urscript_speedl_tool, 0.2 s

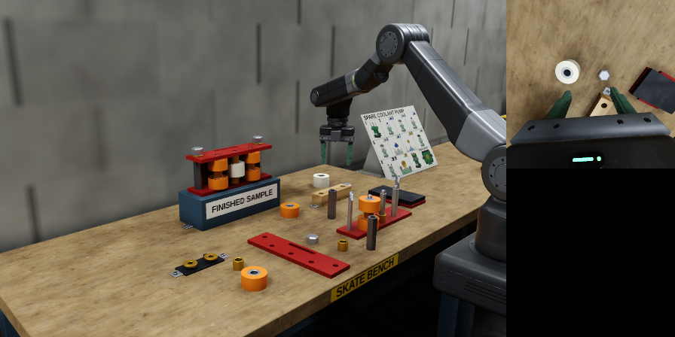R 280 403 1555, 1 100 0, 96 -1 -28, 74. Base. Camera 504, 0 26 96, 100 1 0

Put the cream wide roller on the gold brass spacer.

speedl(in_tool([0.078, -0.167, 0.063, 0.00, 0.00, -0.03]), a=5)
rq_move(84)
set_base([0.000, 0.000, 0.00])
